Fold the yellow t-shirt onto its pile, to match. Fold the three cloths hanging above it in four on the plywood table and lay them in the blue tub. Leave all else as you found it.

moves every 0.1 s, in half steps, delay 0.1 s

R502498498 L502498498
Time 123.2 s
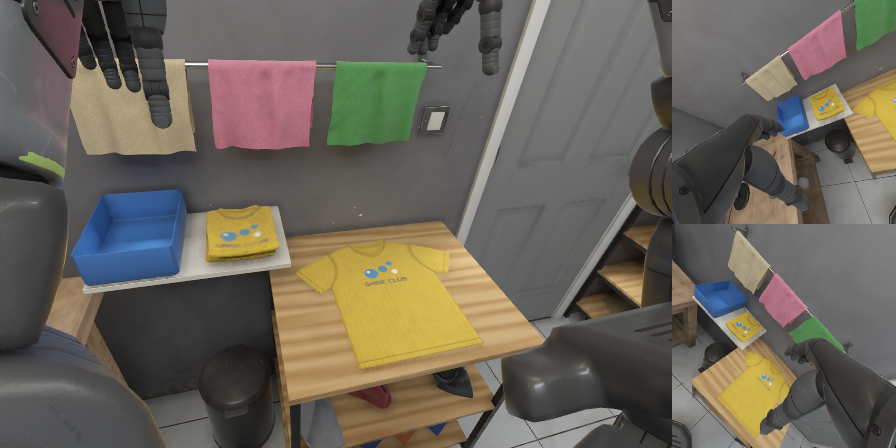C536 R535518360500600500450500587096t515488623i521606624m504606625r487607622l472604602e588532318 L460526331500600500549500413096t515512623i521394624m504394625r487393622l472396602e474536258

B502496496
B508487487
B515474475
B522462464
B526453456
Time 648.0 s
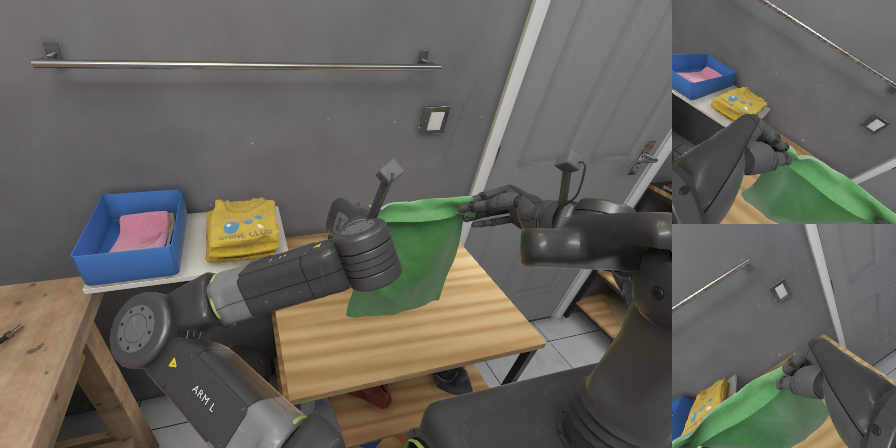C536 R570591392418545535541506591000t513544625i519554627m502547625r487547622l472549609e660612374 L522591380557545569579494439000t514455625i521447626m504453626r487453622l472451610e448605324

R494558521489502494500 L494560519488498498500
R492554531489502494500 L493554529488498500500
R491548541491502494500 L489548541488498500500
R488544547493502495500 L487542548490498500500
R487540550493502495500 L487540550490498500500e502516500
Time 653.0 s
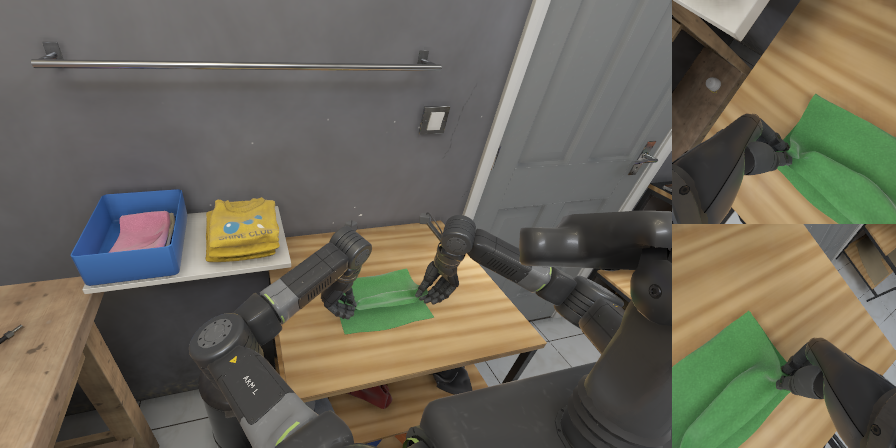C536 R568672410449583478568554549000t513544625i519554627m502548625r487547622l472549609e645636374 L521672397555583505583445488000t514455625i521447626m504453625r487453622l472451610e464632335

R508522469 L508522467
R507516475498500500500 L505514474498500500500
R504506487 L502506486
L501502494
hold
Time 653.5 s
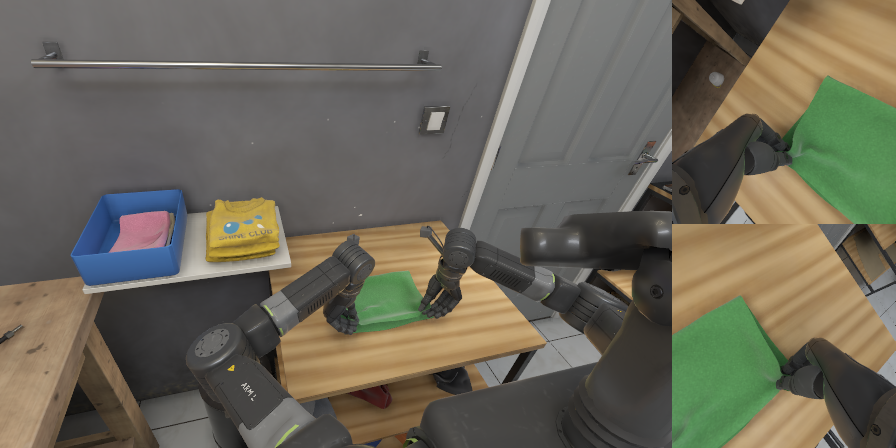C536 R570676405450583477568555548000t513544625i519554627m502548625r487547622l472549609e647638373 L523676392556583503583445490000t514455625i521447626m504453625r487453622l472451610e463635333

hold
hold
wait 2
R500498500
hold
hold
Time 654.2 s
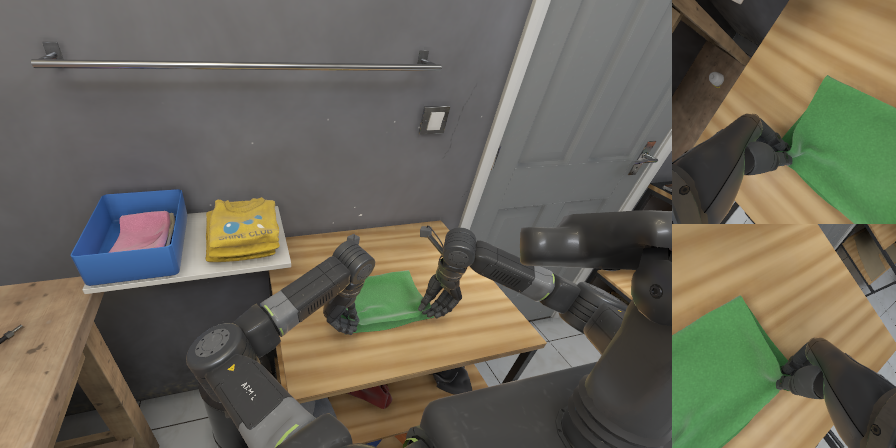C536 R570676405450583477568555548000t513544625i519554627m502548625r487547622l472549609e647638373 L523676392556583503583445489000t514455625i521447626m504453625r487453622l472451610e463635333

hold
hold
hold
hold
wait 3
Rt505532485i501480492m503492496r500501500l500501500 Lt504469486i498520492m501507496r500499500l500499500
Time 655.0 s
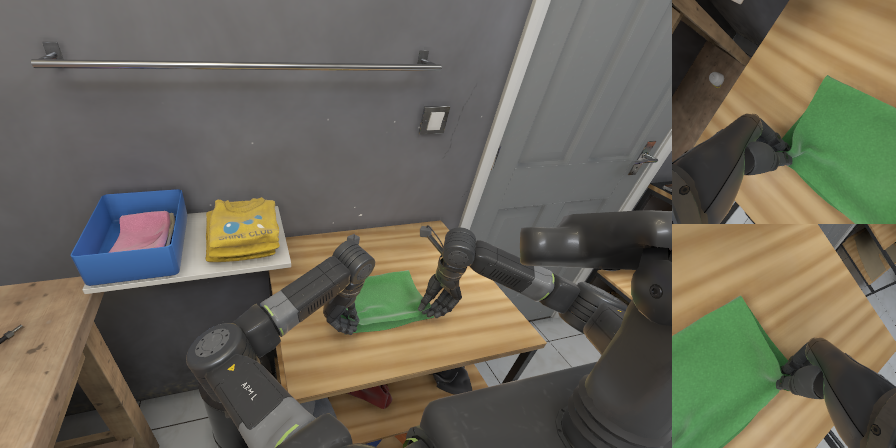C536 R570676405450583477568555548000t513544625i519554627m502548625r487547622l472549609e647638373 L523676392556583503583445489000t514455625i521447626m504453625r487453622l472451610e463635333

R500496498t504517493i502491496m502500498r499508501l499506501 L498496498t502486495i500506498m500498499r500493500l499495500
Rt502492500i502508500m500515501r499520502l498518501 Lt501509500i500491500m500483501r499482501l498484501
Rt501481500i501511499m500518500r500520500l499520501 Lt501518500i499483500m500480501r500481500l500477500
Rt501481500i500516499m501517500l501517499 Lt501523499i498483499m501482500
Rt500482499i500513499m501512499r501508499 Lt500518499i499487498m501487499r501492499l502490499
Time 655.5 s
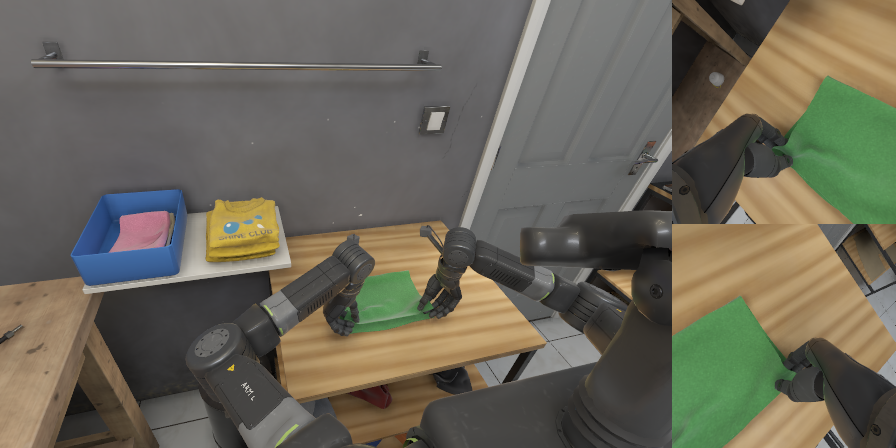C536 R570676405450583477568555548013t515534625i521562626m503563626r487566622l471567610e647638373 L522676392556583503583445490015t515466625i522436627m504437626r487436622l471433610e463635333

Rt500491499i500507499l501505499 Lt500508499i499496499m500494499r500494500l501496499
Rt500496500i500501500
Rt500499500 Li500501500
hold
hold
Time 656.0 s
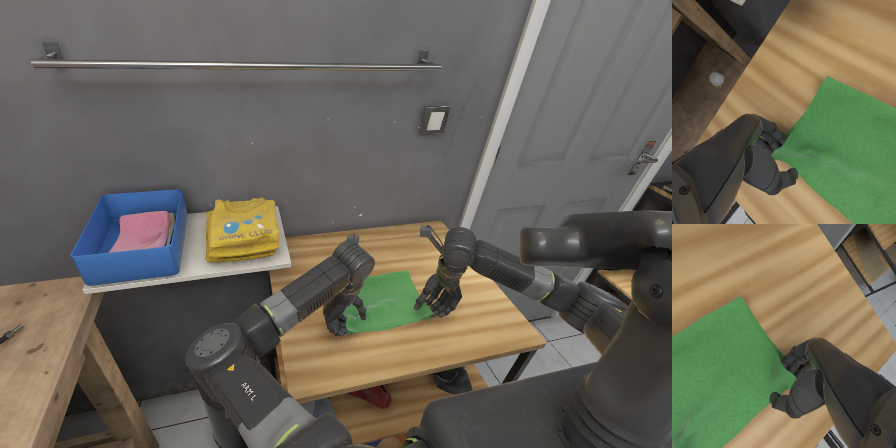C536 R570676405450583477568555548034t515522624i521571625m504572625r487572622l472574609e647638373 L522676392555583503583445490034t515478624i521429625m504429625r487429622l472426609e463635333

R500496498 L500496498
R502494498 L498496498
R504494499 L494494497
R508496499 L491496496
R512496502 L487496496
R518496503 L483496493
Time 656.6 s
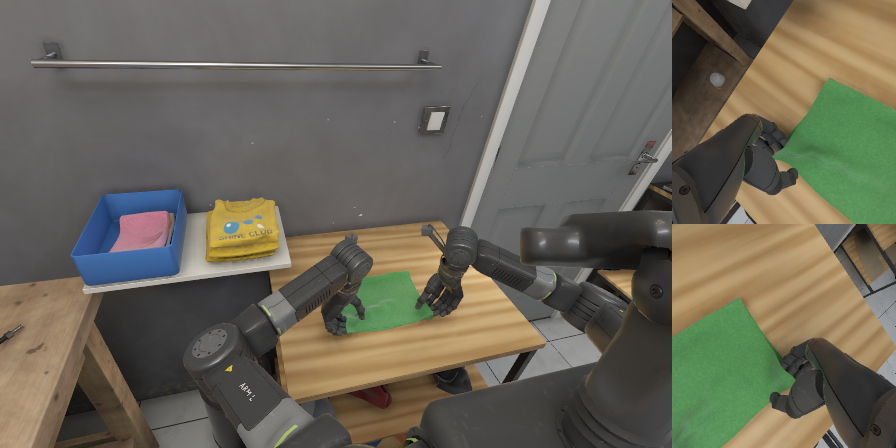C536 R571675405450583477568555548034t515522624i521571625m504572625r487572622l472574609e648638373 L521675392555583503583445489034t515478624i521429625m504429625r487429622l472426609e461634332

R524494504 L479494492
R528492505 L475492491
R530486505 L471486491
R528482505 L471484491
R516486503 L483488495
